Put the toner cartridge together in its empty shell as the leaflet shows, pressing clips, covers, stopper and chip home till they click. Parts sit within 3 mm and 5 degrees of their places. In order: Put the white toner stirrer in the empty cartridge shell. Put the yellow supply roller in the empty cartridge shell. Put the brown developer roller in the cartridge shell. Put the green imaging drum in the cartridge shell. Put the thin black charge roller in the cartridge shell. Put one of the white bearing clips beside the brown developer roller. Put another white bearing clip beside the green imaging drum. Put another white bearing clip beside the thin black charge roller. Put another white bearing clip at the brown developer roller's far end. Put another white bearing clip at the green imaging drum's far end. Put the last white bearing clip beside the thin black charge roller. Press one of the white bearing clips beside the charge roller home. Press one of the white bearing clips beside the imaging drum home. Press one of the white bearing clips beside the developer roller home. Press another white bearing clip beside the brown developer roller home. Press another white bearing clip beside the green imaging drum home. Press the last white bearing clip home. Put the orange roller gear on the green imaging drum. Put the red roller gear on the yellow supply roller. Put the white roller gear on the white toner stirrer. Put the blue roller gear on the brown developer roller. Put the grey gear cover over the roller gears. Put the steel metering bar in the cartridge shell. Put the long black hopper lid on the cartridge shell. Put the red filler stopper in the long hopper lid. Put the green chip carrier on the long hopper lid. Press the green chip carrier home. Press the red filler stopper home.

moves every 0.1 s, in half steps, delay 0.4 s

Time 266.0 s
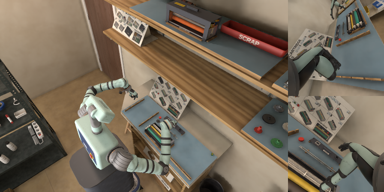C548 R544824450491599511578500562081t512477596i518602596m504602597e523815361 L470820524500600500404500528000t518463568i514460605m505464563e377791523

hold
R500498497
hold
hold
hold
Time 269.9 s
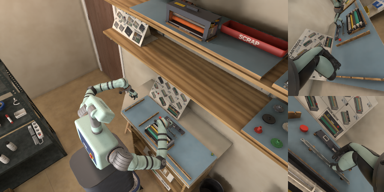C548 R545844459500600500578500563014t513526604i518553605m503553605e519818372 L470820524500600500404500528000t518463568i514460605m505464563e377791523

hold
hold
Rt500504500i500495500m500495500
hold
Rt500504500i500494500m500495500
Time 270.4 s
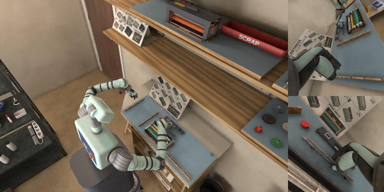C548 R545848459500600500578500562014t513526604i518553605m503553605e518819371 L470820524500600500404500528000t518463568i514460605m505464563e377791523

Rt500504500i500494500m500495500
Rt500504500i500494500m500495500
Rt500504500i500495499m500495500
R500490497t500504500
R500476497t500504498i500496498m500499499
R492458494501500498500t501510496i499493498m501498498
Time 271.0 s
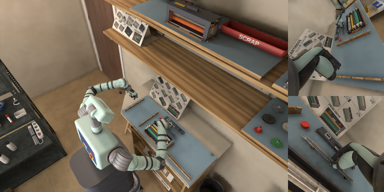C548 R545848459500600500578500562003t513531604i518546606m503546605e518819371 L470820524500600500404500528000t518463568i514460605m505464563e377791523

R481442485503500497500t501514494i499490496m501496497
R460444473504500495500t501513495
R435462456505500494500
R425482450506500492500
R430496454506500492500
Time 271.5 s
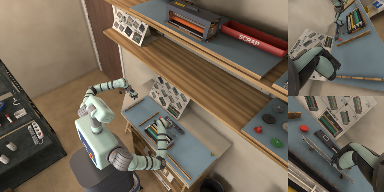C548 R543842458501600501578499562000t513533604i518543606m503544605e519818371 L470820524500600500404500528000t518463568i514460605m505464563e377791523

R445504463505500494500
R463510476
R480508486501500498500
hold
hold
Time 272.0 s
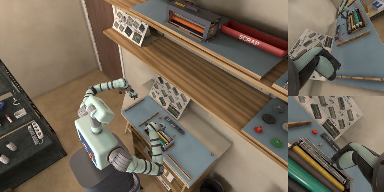C548 R527836448508599507578490562000t513533604i518543605m504544605e515824363 L469820524500600500404500528000t518463568i514460605m505464563e377791523

R500498497
hold
hold
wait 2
R500500497503502500500
R500504497505504497500
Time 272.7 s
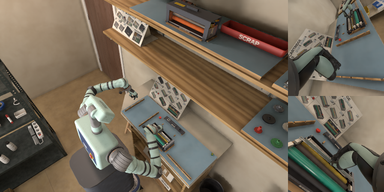C548 R524837445509599508578488562000t513533604i518543605m504544605e512827360 L470820524500600500404500528000t518463568i514460605m505464563e377791523

R500506497508504496500
R500508497507504498500
R498508496t502513495
R498506496
R498502496
R497500495
R497500495
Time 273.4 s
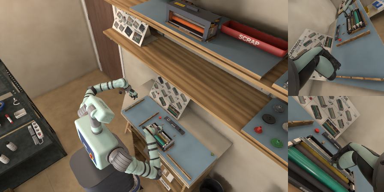C548 R524839445511599512579484559000t513533604i518543605m504544605e511828358 L470820524500600500404500528000t518463568i514460605m505464563e377791523

R497498495
R499496494e505494497
Re507494498
R500498497
R498500499
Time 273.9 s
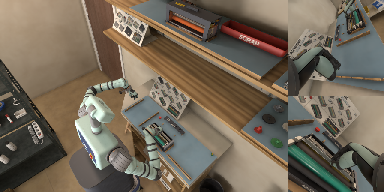C548 R523841445511599512579484559000t513533604i518543605m504544605e511828357 L470820524500600500404500528000t518463568i514460605m505464563e377791523

R498502499
R500504497
R500502497
hold
hold
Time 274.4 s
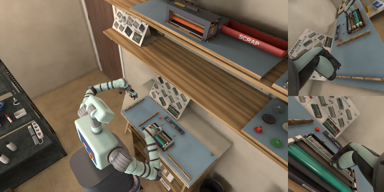C548 R523841445511599512579484559000t513533604i518543605m504544605e511828356 L470820524500600500404500528000t518463568i514460605m505464563e377791523

hold
hold
Rt501506498i500496499m500498499
Rt500501500i500499500m500499500
Rt500499500i500501500m500501500
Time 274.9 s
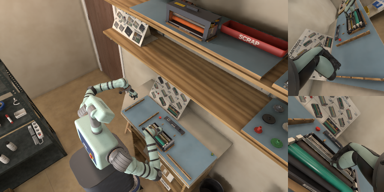C548 R523842445511599512579484559000t513534604i518543605m504544605e511828356 L470820524500600500404500528000t518463568i514460605m505464563e377791523

Rt500498500i500501499m500502500
Rt500498500i500502500
Rt500497500i500503500m500503500
Rt500493500i500508500m500506500
Ri500506499
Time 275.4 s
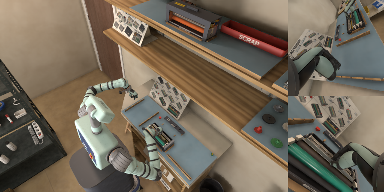C548 R523842445511599512579484559000t513533604i518544606m504545606e511828356 L470820524500600500404500528000t518463568i514460605m505464563e377791523

Rt500496500
Rt500499500
Rt500501500
hold
hold
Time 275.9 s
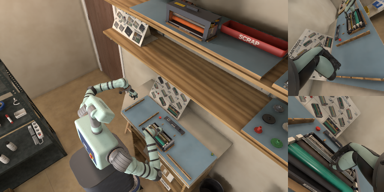C548 R523842444511599512579484559011t513527604i518550605m504551605e511828356 L470820524500600500404500528000t518463568i514460605m505464563e377791523

hold
R500484497t500496501i500505501m500504500
R503472500
R519470515499500502500t500496500
R540474530497500503500
R560482543495498506500
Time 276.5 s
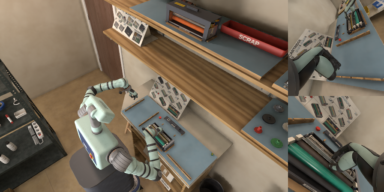C548 R523842444511599512579484559013t513526604i518552605m504552605e511828356 L470820524500600500404500528000t518463568i514460605m505464563e377791523

R571490552492498507500e535456549
R577494554493498505500
R577496554493498505500
R574500552495498506500
R568504547496498505500
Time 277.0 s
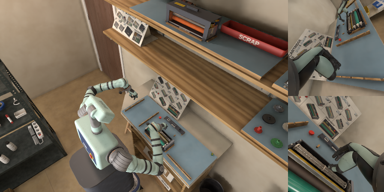C548 R534836452507599508579489560022t513522604i518557606m504556605e515824363 L470820524500600500404500528000t518463568i514460605m505464563e377791523

R557514541495498503500
R546522532496498502500
R529524518
R512520507
R503510500
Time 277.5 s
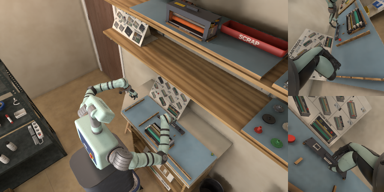C548 R553837467501600501579498562022t513522604i518557606m504556605e521812378 L470820524500600500404500528000t518463568i514460605m505464563e377791523

hold
R501498496500500500500
R500498497
hold
hold
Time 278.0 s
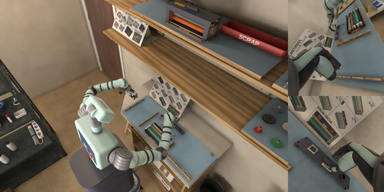C548 R559843471501600500578500562022t513522604i518557606m504556605e521809384 L470820524500600500404500528000t518463568i514460605m505464563e377791523

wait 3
R499496494
hold
R500498497
hold
hold
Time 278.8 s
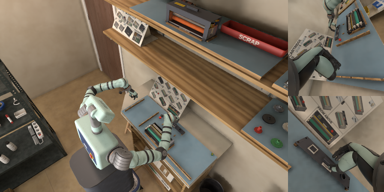C548 R559843471500600500578500562022t513522604i518557606m504556605e521809385 L470820524500600500404500528000t518463568i514460605m505464563e377791523

R500506497
R500514497502500501500
R500518497
R500516497
R500508497
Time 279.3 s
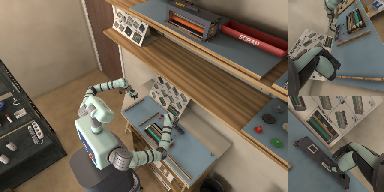C548 R559843471501600500578500562022t513522604i518557606m504556605e521809384 L470820524500600500404500528000t518463568i514460605m505464563e377791523

hold
hold
Rt500505500i500493499m500495500
hold
Rm500495500
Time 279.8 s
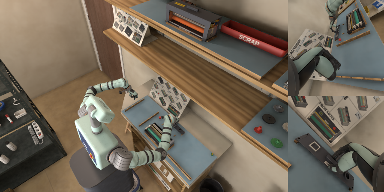C548 R559847471500600500578500562022t513522604i518557606m504556605e520810384 L470820524500600500404500528000t518463568i514460605m505464563e377791523

Rt500504500i500495500m500495500
Rt500504500m500495500
Rt500504500m500495500
Rt500503499i499498499m500499499
Rt501511497i499494498m500497498
Rt502517494i499490496m500495497
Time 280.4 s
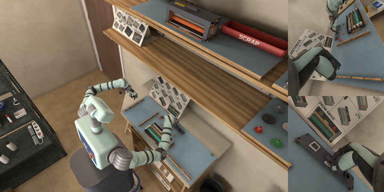C548 R559847470500600500578500562012t513526604i518550605m504550605e520810384 L470820524500600500404500528000t518463568i514460605m505464563e377791523

Rt502519493i499489496m500494497
R500490497t502519493i499488495m500493497
R500476497
R492458494
R481444485
R461444471e510498478
R437458454
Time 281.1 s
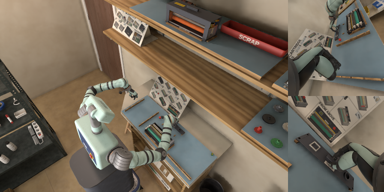C548 R559847470500600500578500562007t513529604i517548605m504548605e520810384 L470820524500600500404500528000t518463568i514460605m505464563e377791523

R424476444
R420490443
R423498446
R431502452
R448506463
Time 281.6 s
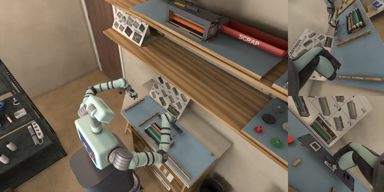C548 R551835465501600501578499562007t513529604i517548605m503548605e522811378 L470820524500600500404500528000t518463568i514460605m505464563e377791523

R466508475
R481508485
Rt501518493
R498498496
hold
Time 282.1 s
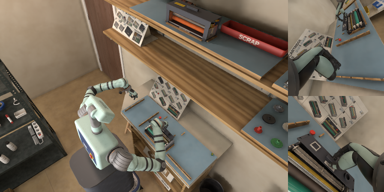C548 R532835452501600501578499562007t513529604i517548605m503548605e518820368 L470820524500600500404500528000t518463568i514460605m505464563e377791523

hold
hold
R500504497500496500500
R501508498502492501500
R501510498
R500510497502496501500
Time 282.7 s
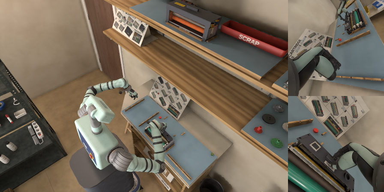C548 R530836450500600500578500562007t513529604i517548605m503548605e517821366 L470820524500600500404500528000t518463568i514460605m505464563e377791523

R497508497
R495502496
R497500495
R497498495
R497498495t500518493
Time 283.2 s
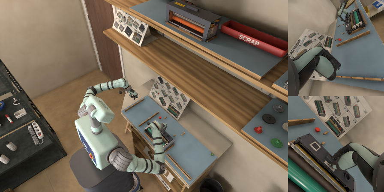C548 R530839450499600501575500566007t513529604i517548605m503548605e517821364 L470820524500600500404500528000t518463568i514460605m505464563e377791523

R497500497
R498500499
R500500497
R500500497
hold
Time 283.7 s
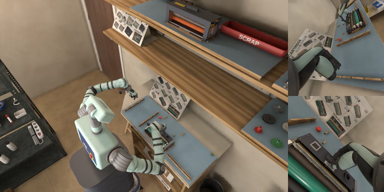C548 R530840450499600501575500566007t513529604i517548605m503548605e517822364 L470820524500600500404500528000t518463568i514460605m505464563e377791523

hold
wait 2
R500494497
R498490499
R497486497
R497484497
